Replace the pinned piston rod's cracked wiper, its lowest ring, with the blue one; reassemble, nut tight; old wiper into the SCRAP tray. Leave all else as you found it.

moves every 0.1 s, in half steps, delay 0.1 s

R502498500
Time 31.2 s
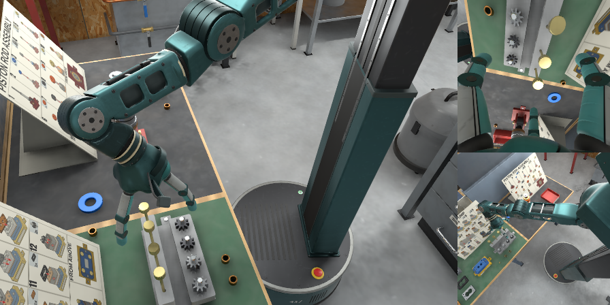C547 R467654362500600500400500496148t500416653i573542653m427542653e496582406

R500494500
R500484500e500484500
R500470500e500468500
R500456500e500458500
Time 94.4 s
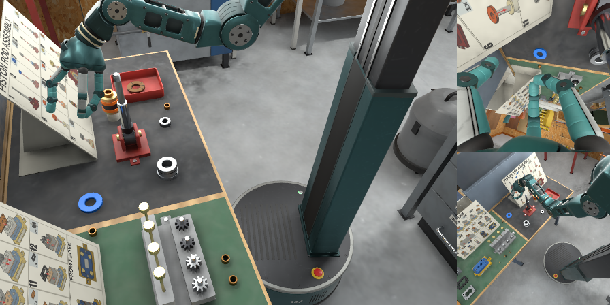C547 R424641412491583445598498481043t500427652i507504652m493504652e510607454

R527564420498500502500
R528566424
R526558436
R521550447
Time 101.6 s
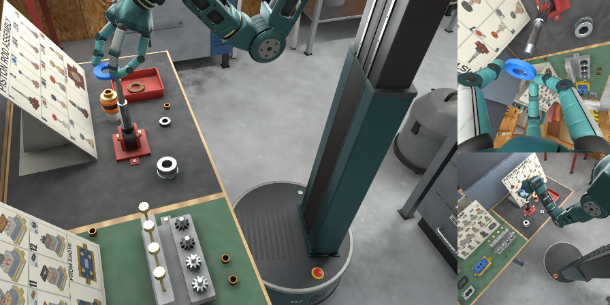C547 R445620427466581453578496437037t500437654i508505653m494504651e526615455

R509514516
hold
R500504500
hold
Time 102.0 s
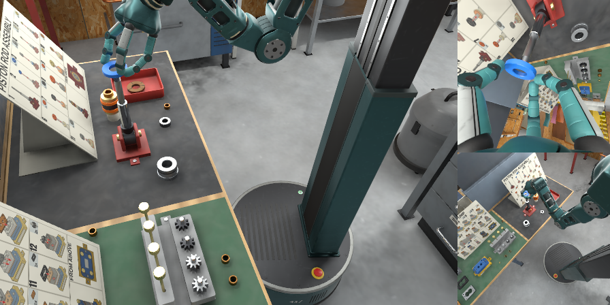C547 R447622430465582454575496434037t500437654i508505653m494504651e529616457

hold
R500504502496500501500
R502510502493502503500
R502522502
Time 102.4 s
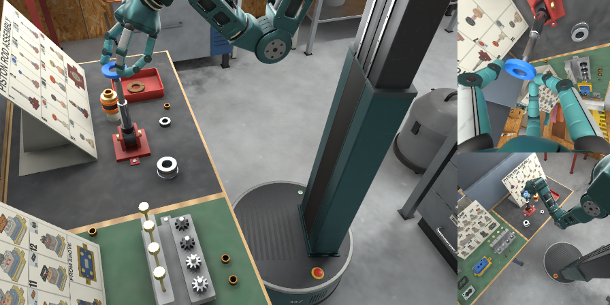C547 R447623430464580453575495434037t500437654i508505653m494504651e531617457

R502532500498500502500
R500548500
R500562500
R500566500
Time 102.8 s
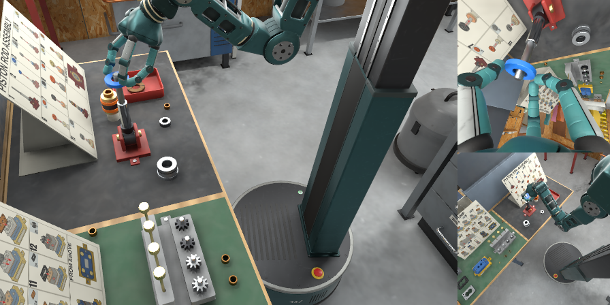C547 R447630430464580452575494434037t500437654i508505653m494504651e535618458

R502564502
R502550502
R500534500
R500524500
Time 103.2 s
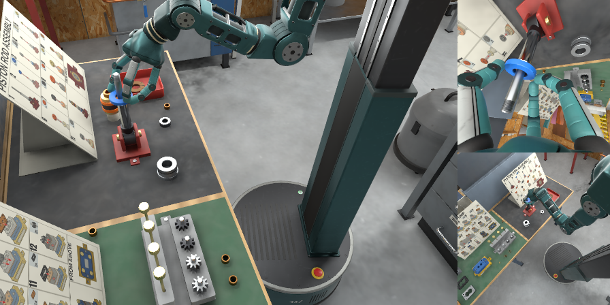C547 R447643431464580452575494434037t500437654i508505653m494504651e542620460

R500522500
R500530500
R500542500
R500552500
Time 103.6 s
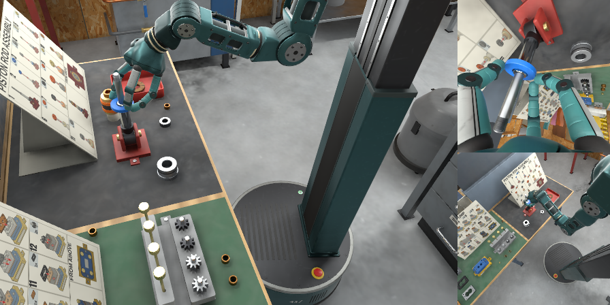C547 R447648430464580452575494434037t500437654i508505653m494504651e543620460

R500554500
R500550500
R500544500
R500532502
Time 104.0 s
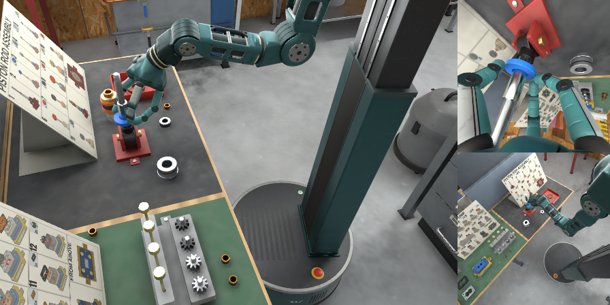C547 R447659430464580452575494434037t500437654i508505653m494504651e545620461

R502520502
hold
R500504500
hold
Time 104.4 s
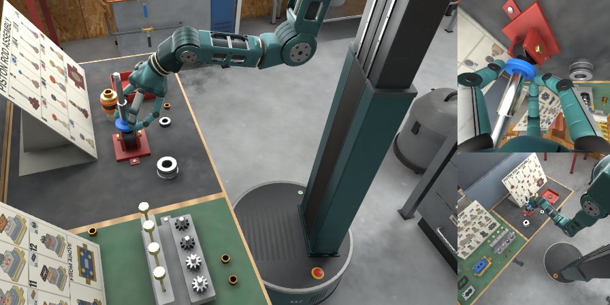C547 R447663431464580452575494434037t500437654i509505653m494504651e546620461

hold
Rt500496500i499499500
hold
Rt500496500
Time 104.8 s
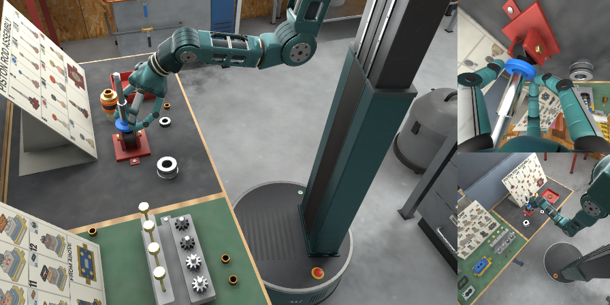C547 R447663431464580452575494434038t500435654i509505653m494504651e546620461

Rt500496499
Rt500496499
Rt500496499
Rt500496499
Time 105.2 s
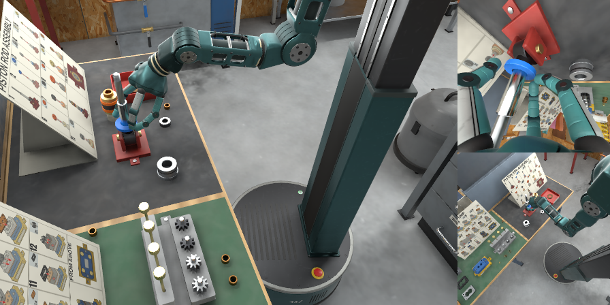C547 R447663431464580452575494434041t500430653i509505653m494504651e546620461

hold
hold
R500488498
R504478499
R510474500
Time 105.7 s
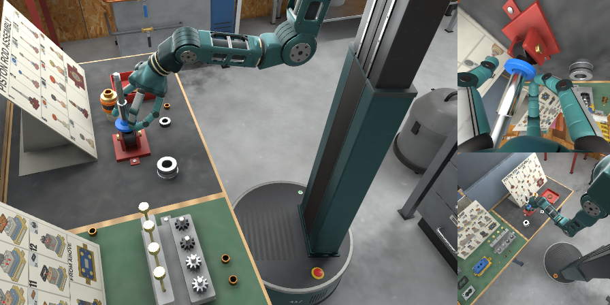C547 R447662430464580452575494434044t500427652i509505653m494504651e546620461

R518476504502500500500
R533484507504500499500
R551494509506500499500
R560502496506500499500
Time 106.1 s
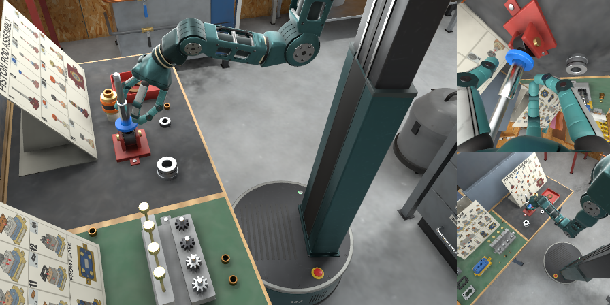C547 R451657431463581453575496434043t500427652i508505653m494504651e549621461

R562506478506500499500
R563516454506498499500
R563526436506498499500
R553538425
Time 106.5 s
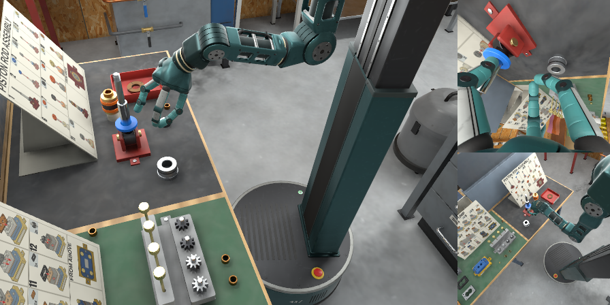C547 R464659427464583457575499434043t500427652i508505653m494504651e559621464

R539544422
R529544432500500500500
R522536443
R514528464
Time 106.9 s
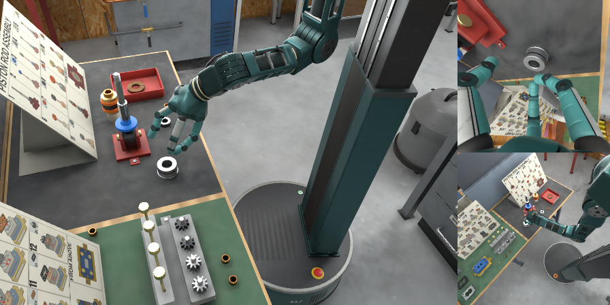C547 R473668412464584459575500434043t500427652i508505653m494504651e559621465

R508522483500500498500
R503512497
hold
hold
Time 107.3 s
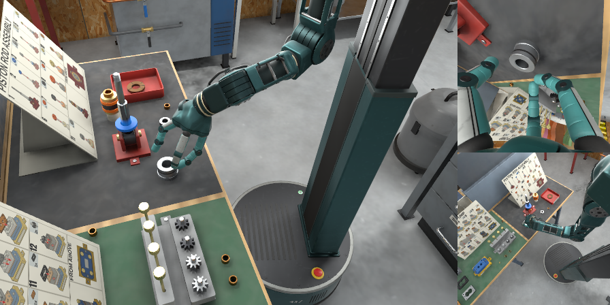C547 R475672407464584459575500434043t500427652i508505653m494504651e558621464

R500512500t500501500
R500524500
R500530500
R497532503
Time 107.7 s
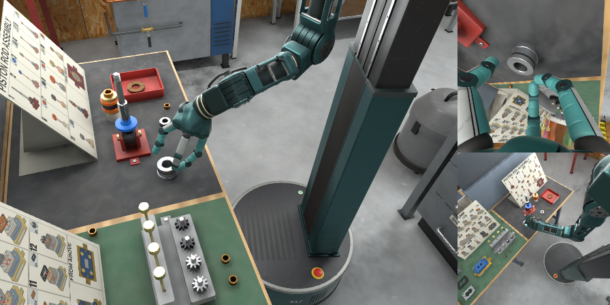C547 R475675407464584459575500434043t500428652i508505653m494504651e558621464

R495528505
R495520505
R497510503
hold
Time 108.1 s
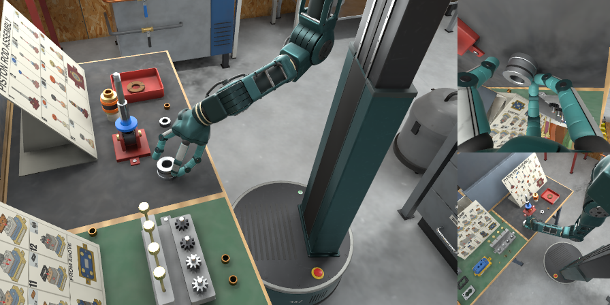C547 R475680408464584459575500434043t500428652i508505653m494504651e557621463

hold
Rt500510501
Rt500511502
Rt500511501
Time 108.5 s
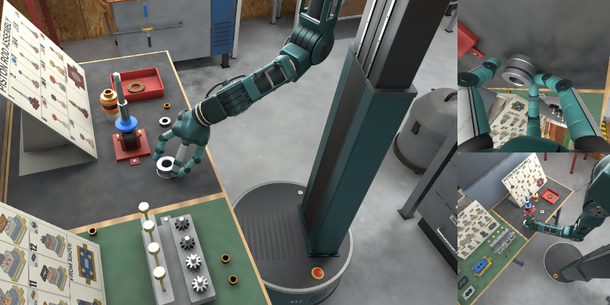C547 R475681408464584459575500434039t500434653i508505653m494504651e557621463

Rt500511501
Rt500511500
Rt500512500
Rt500512500m503498499
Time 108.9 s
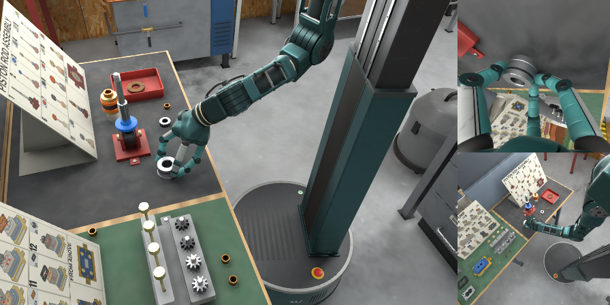C547 R475681408464584459575500434034t500443654i508505653m493504652e557621463

Rt500512500m505497498
Rt500512499
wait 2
R500488500
R498474502
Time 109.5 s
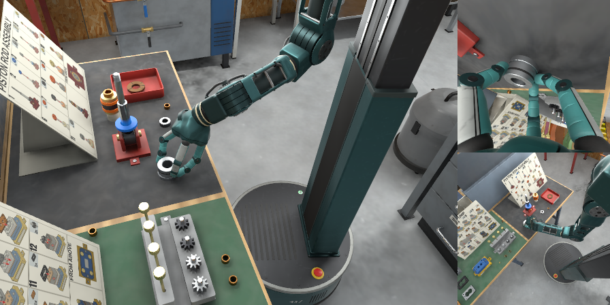C547 R475681408464584459575500434033t500444654i508505653m492505653e557621463

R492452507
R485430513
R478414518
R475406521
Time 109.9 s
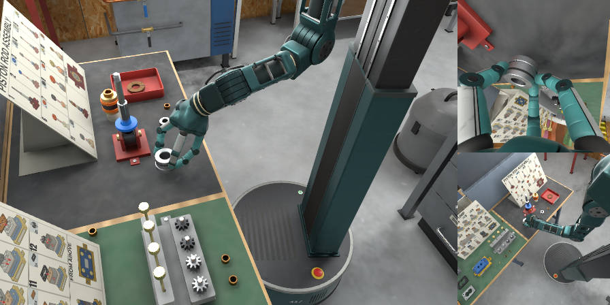C547 R472669410464584459575500434034t500444654i509505653m492505653e557621463

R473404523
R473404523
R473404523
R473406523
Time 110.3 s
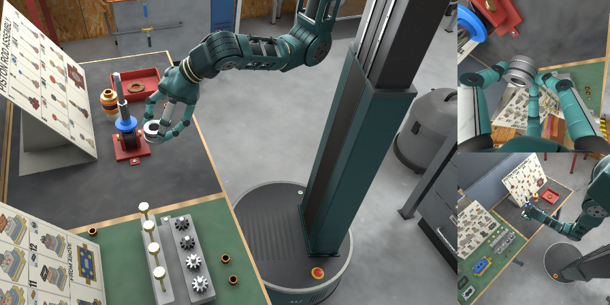C547 R468651414464584459575500434033t500445654i509505654m492504653e554621461

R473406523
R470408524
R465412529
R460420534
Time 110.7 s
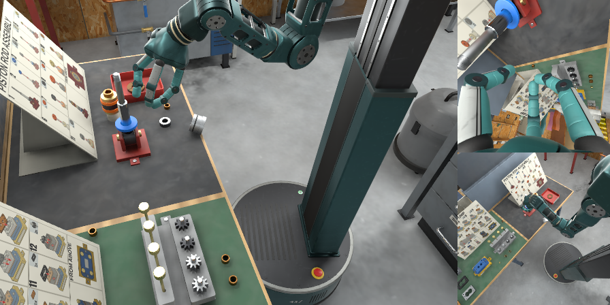C547 R462631419464584459575500434024t500455653i509505654m495503651e544620456

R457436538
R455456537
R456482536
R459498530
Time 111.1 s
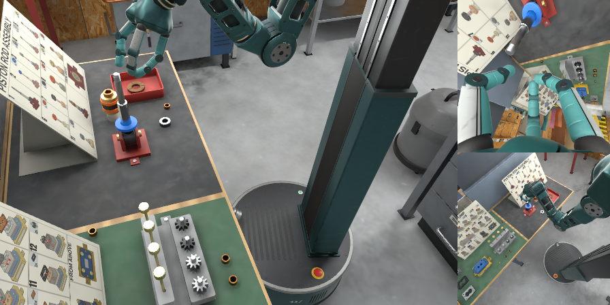C547 R452617428464584459575500434024t500455653i509505654m495503651e529616454

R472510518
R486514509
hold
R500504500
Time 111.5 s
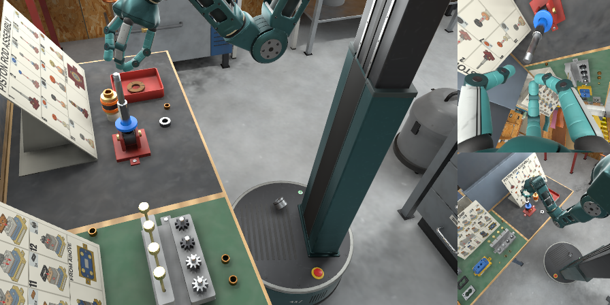C547 R447619431464584459575500434024t500455653i509505654m495503651e527615455

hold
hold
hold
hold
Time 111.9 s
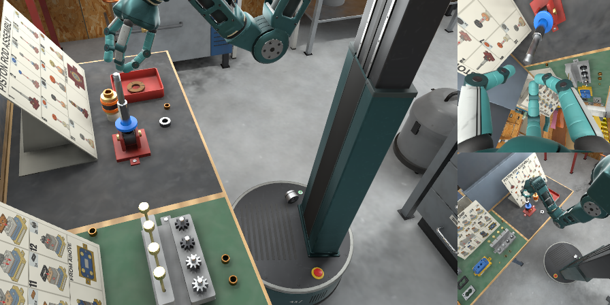C547 R447619431464584459575500434024t500455653i509505654m495503651e528615455

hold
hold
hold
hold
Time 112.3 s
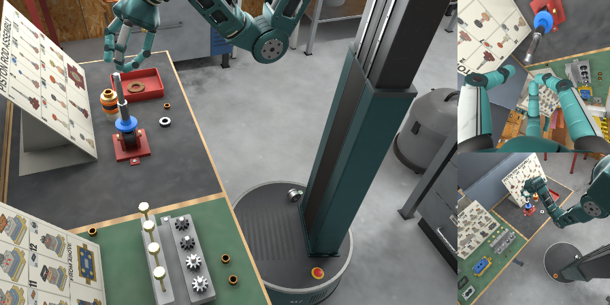C547 R447619431464584459575500434024t500455653i509505654m495503651e528615455

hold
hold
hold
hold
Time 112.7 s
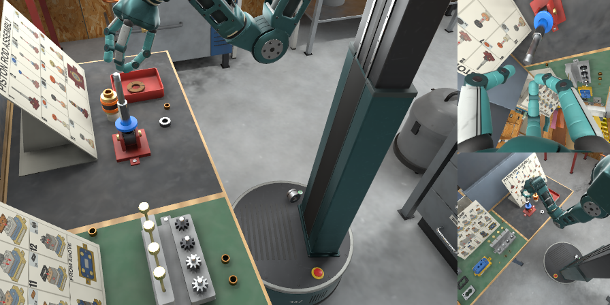C547 R447619431464584459575500434024t500455653i509505654m495503651e528615455

R509494508t500515499i516509499m483510501
R517488518t500509499i522512499m474515501
R531490535503502497500t500500499i524514499m472516501
R546496551508504493500t500488500i520512500m477513501
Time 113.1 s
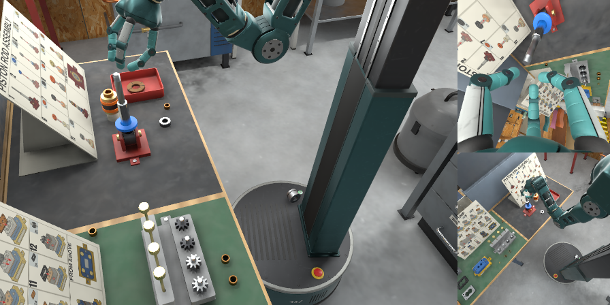C547 R448618433464584459575500434035t500465653i520512653m483510652e528616456

R558506563515506489500t500484500i518510500m481511500
R562514573522508482500t500487500i513508500m486508500
R563522577525510479500
R563526579527512477500
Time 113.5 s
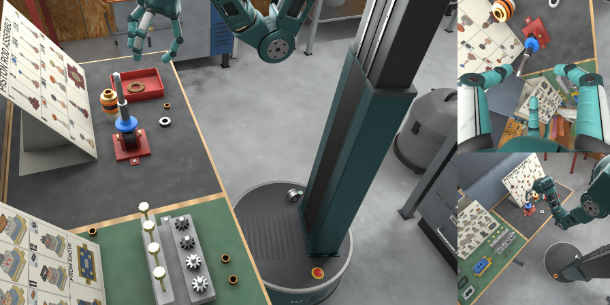C547 R460619446469590469572501431084t500449652i543525653m457525653e533617459

R563526579528512475500
R563526579528512475500
R565526579527512477500
R565528577527510477500
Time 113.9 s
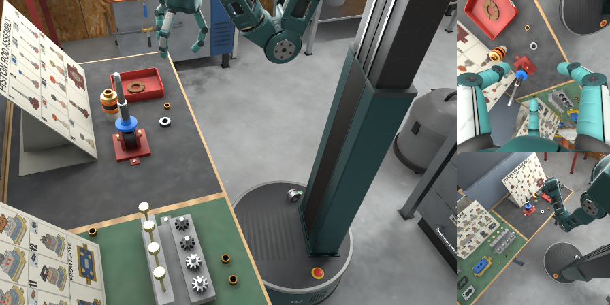C547 R474625463483598489566503425091t500446652i546527653m453527653e538619461

R563526577527510477500
R565526577527512477500
R566528575527512479500
R567528571527510479500
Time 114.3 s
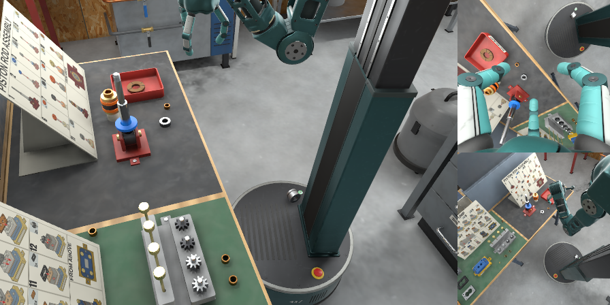C547 R488630480499600509561508421091t500446652i546527653m453527653e546620463

R562524564525510481500
R552520554520508484500
R537516539513506488500
R522510523509504494500
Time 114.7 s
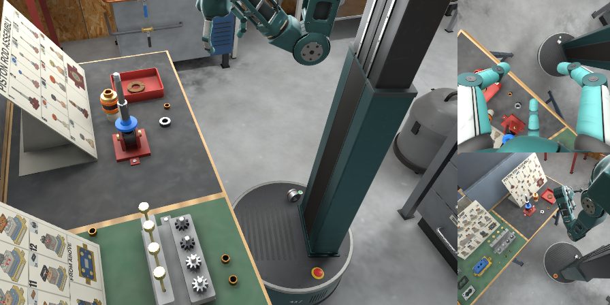C547 R501635494514596525557513419091t500446652i546527653m453527653e557621463

R508504510
hold
hold
Rt500492500i493496500m507496500
Rt500491499i497498501m504498501
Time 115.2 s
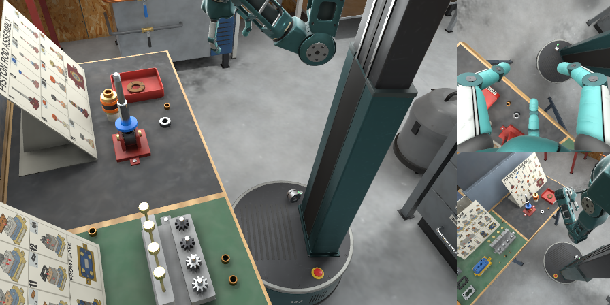C547 R504637497517594528555515418091t500446652i546527653m453527653e560621463

Rt500492499i497499501
R500500500t500495500i497499501m503499501
Ri497498501m503498501
Rt500498500
